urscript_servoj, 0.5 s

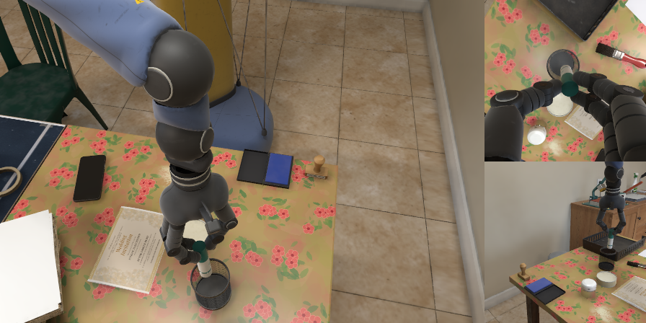R joints 104 50 -122 82 -66 3 -139, 886 -535 212, 15 -9 -99, -18 -98 6, 11, tips 0 -15 175, 15 19 177, -15 19 177. Torso joints 720. Camera 1168 -628 847, -50 33 -80, 55 83 -1
servoj([1.8170, 0.8746, -2.1221, 1.4240, -1.1538, 0.0501, -2.4175])
rq_move(236)
set_thumb([0.000, -0.015, 0.175])
set_index([0.015, 0.019, 0.177])
set_middle([-0.015, 0.019, 0.177])
set_torso([0.720])

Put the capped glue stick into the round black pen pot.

servoj([1.7753, 0.8585, -2.1221, 1.3912, -1.1209, 0.0442, -2.4265])
rq_move(255)
set_thumb([0.000, 0.007, 0.164])
set_index([0.015, 0.001, 0.170])
set_middle([-0.015, 0.001, 0.170])
